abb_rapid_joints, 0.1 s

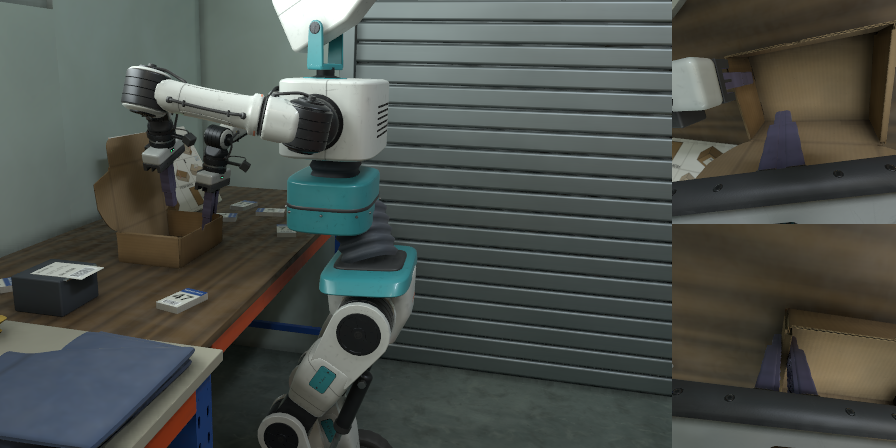R joints 92 40 -108 113 -104 72 -102, 439 -155 40, 15 -1 -99, 3 100 0, 9. L joints 102 15 -105 86 -74 61 -115, 491 -47 135, 7 -31 -95, 5 95 -31, 0. Torso joints 330. Base. Camera -255 1376 483, 20 -95 -25, -98 -21 3
T_ROB_R: MoveAbsJ [92.3,39.8,-108.0,113.1,-103.8,72.2,-102.2], vmax, fine, tool0;
T_ROB_R: g_MoveTo 8.6;
T_ROB_L: MoveAbsJ [101.8,14.7,-104.9,86.2,-74.3,60.9,-114.8], vmax, fine, tool0;
T_ROB_L: g_MoveTo 0.0;
Set_torso [329.9];
Set_base [0.0,0.0,0.0];

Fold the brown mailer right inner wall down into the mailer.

T_ROB_R: MoveAbsJ [91.7,39.7,-108.2,112.5,-103.7,71.6,-102.5], vmax, fine, tool0;
T_ROB_R: g_MoveTo 7.1;
T_ROB_L: MoveAbsJ [97.9,8.4,-103.7,78.3,-73.4,56.3,-117.1], vmax, fine, tool0;
Set_torso [328.7];
